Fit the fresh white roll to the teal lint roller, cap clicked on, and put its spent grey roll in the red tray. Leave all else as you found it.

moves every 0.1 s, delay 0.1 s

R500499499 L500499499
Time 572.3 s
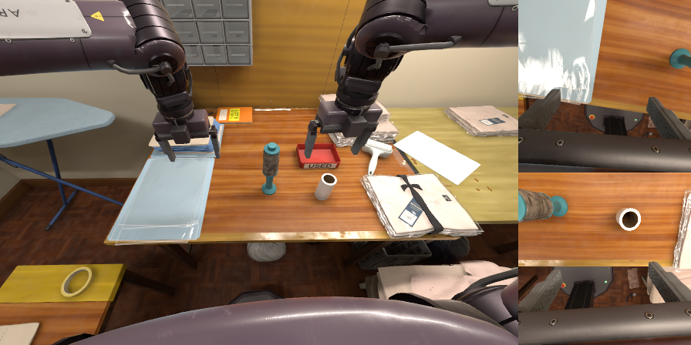C551 R550581329500600500600500510110e602501274 L462590336500600500600500510110e415508278

B500500505
B499500518
B497501535
L498500498 B495501550
B495501560
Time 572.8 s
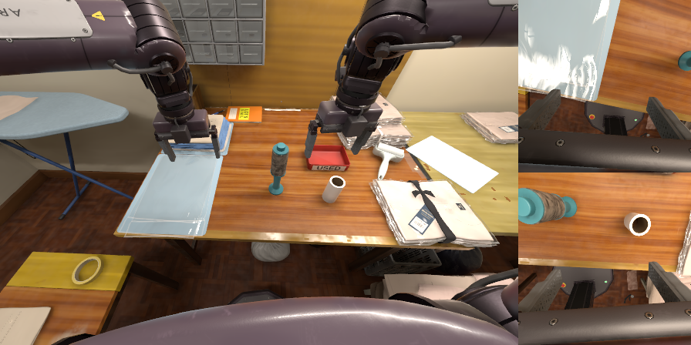C551 R550581329500600500600500510110e602501272 L462590335500600500600500510110e416508280

B495501564
B495501562
B495501555
B496501544
B498501529
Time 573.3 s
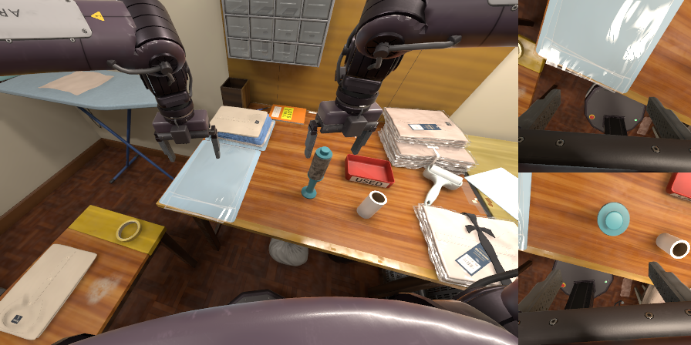C551 R550580329500600500600500510110e603500273 L462590336500600500600500510110e416508280

B499500512
hold
hold
hold
R499499498
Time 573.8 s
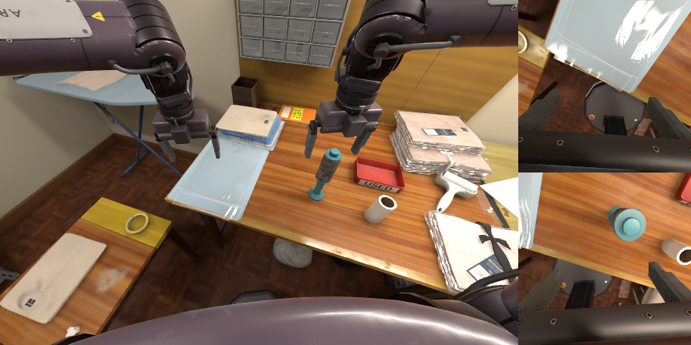C551 R550581329500600500600500510110e602501274 L462590336500600500600500510110e415508278

hold
hold
hold
hold
L508502499505504498465
L518505498511508496500
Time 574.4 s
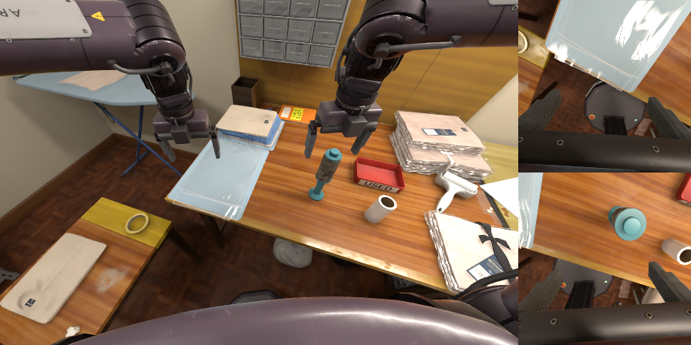C551 R550580329500600500600500510110e602501274 L462590336500600500600500510110e415508278

L529509497517513494500
L538511497522517493500
L542510497524519492500e486510497
L544510497524519491500e489510499
L544510497524519491500e492513503
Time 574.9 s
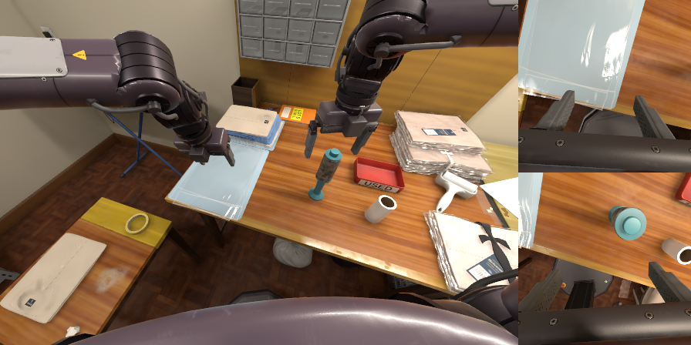C551 R550580329500600500600500510110e602501275 L479595335515594531598491482075e407512276

R500500500500499500500 L544509496524519491500e494517507
R502499503501494501500 L544509495524518491500e496520511
R505499506503489501500 L544509493523517492500e501523516
R509499509504484502500 L547511492516512494500e516518524
R510500512504480503460 L550514491509507496500e533513530
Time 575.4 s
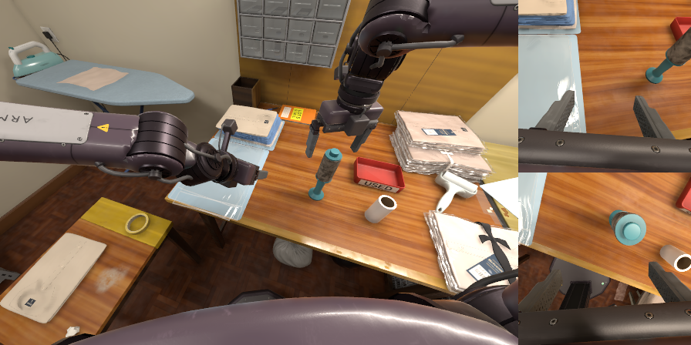C551 R551580330499600501599501516110e603501274 L501600333541572556585491448075e405521281

R511500513505478503460 L553516490507506498500e543513531
R512499513505478503460 L553517490507505498500e546516529
R510498513505478502500 L552517491506505498500e546518525
R509499512505478502500 L549519493506505498500e545519520
R506502511505478503460 L542523500506505497500e540521515
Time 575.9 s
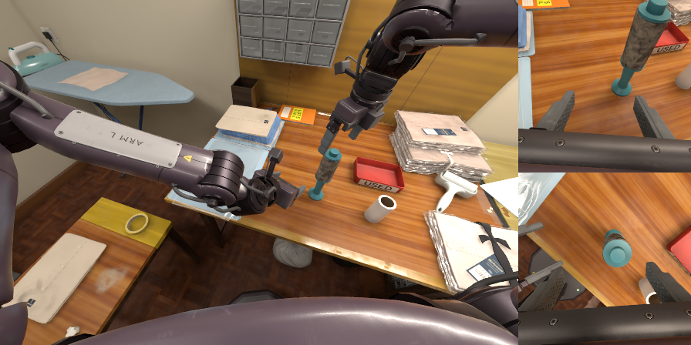C551 R557581338491599508583503556096e607503271 L532609328554558561576496435075e428528296

R505504508505479503464 L534526506506504498500e534522511
R502506504504482502500 L522523508505503499500e526517507
R500507501503486501500 L512517507503503499500e516509503
R499505499502492501500 L504508504
hold
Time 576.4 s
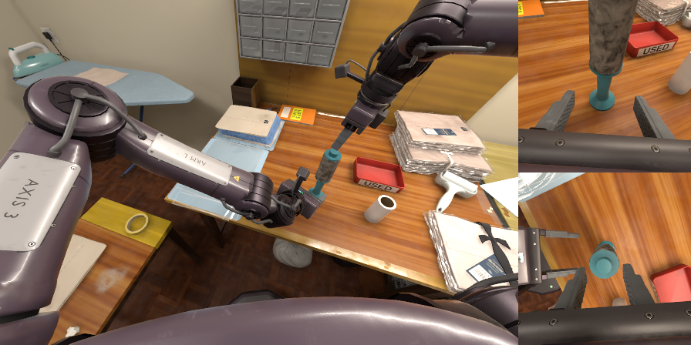C551 R560583342483598511559501581046e610506269 L548621330560551562572500431075e445538301

hold
hold
hold
R499499498
L498499499
R498498498 L498499498
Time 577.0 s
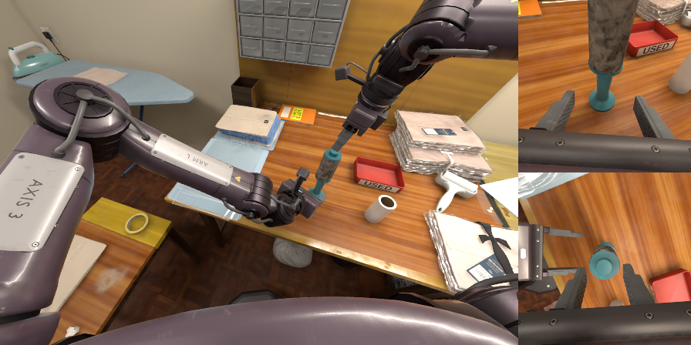C551 R560584342482598511555500583046e611506269 L549622331561550561571500430075e445538301

hold
hold
hold
R500501499 L504503504500500499485
R500504499 L509507509
R499507499 L513511514501500500500
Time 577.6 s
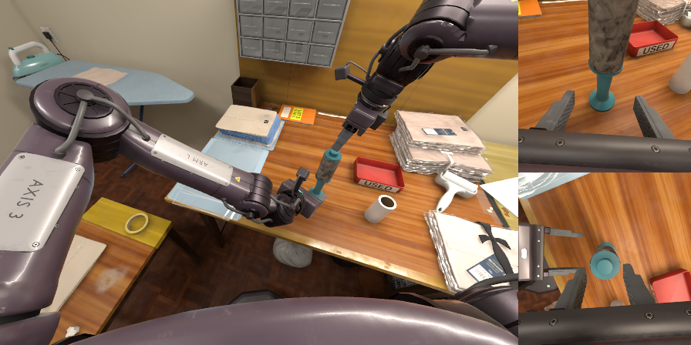C551 R560584342482598511555500583046e611506269 L549623332561550562571500430075e446538302

R499509498 L516512517e520513502
R499510498 L517513518e520513501
R499510499 L517513517e513521501
R499510499500500499500 L514510514e507526502
R498509499500500499460 L509507510500499499460e502523501
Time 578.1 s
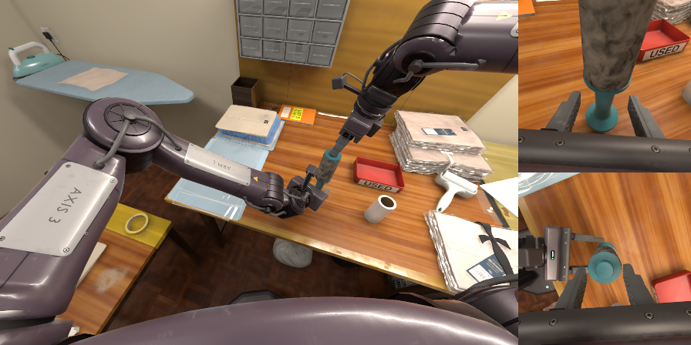C551 R559589342482598511555500583046e612508271 L558630341561550562571500430060e454547302

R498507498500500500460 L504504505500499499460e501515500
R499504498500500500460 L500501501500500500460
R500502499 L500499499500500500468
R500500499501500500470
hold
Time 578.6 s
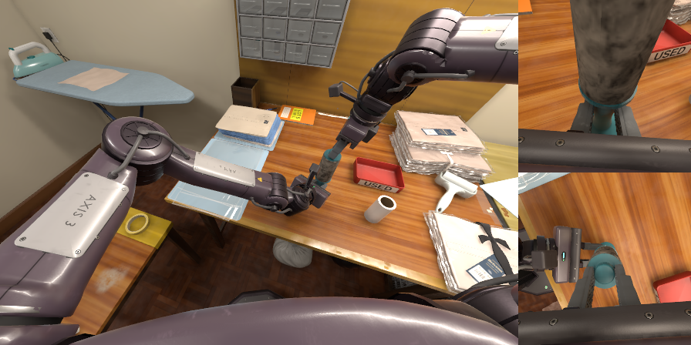C551 R559593342483598511555500583025e612509272 L561633344560550562572500430024e454553302

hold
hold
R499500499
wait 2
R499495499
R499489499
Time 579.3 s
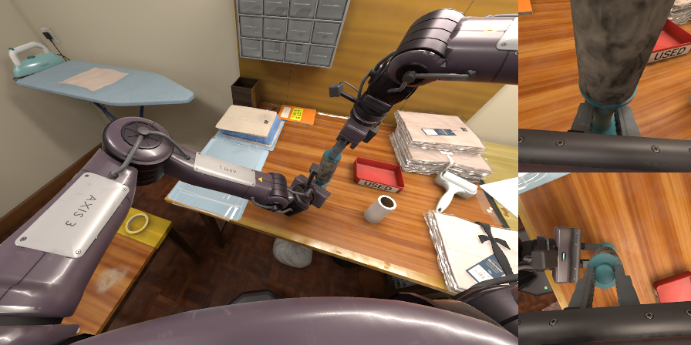C551 R559593342483598511555500583024e612509272 L561633344561550562572500430023e454553302

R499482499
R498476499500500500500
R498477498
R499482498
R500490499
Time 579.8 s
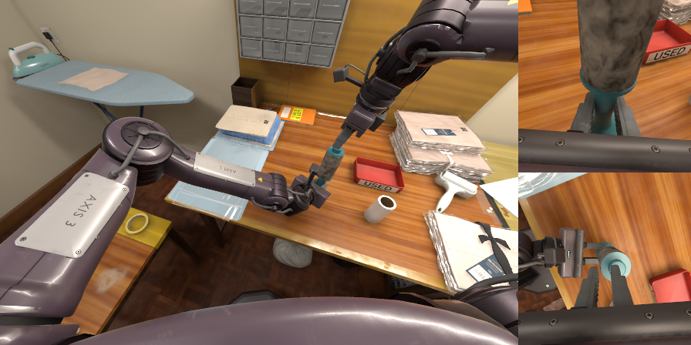C551 R559583342483598512555500583008e611506269 L561633344560550562572500430024e454553302

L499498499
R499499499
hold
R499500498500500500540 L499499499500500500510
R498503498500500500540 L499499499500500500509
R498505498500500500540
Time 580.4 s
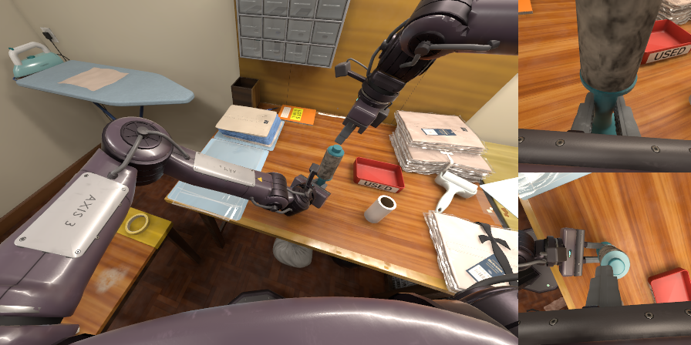C551 R559582342483598512555500583000e611505269 L561633344560550562572500430023e454553302

R498505499500500500540
R498504499500500500540
R498502498500500500528
hold
hold
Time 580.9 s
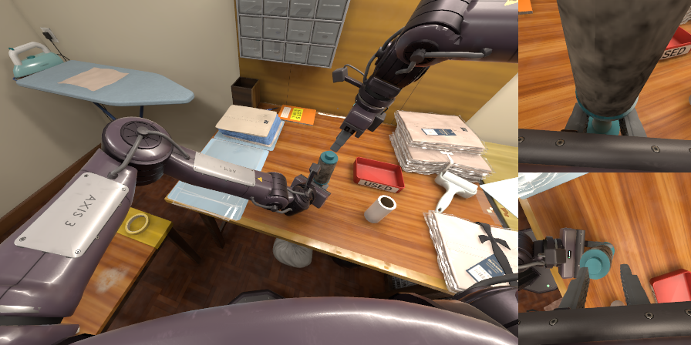C551 R559585342483598511555500583045e611506270 L561633344560550562572500430032e454553302

hold
hold
hold
hold
hold
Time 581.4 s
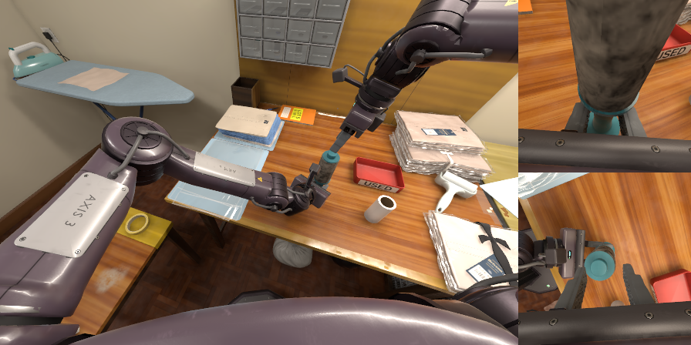C551 R559585342483598511555500583046e611506270 L561633344560550562572500430032e454553302

hold
hold
hold
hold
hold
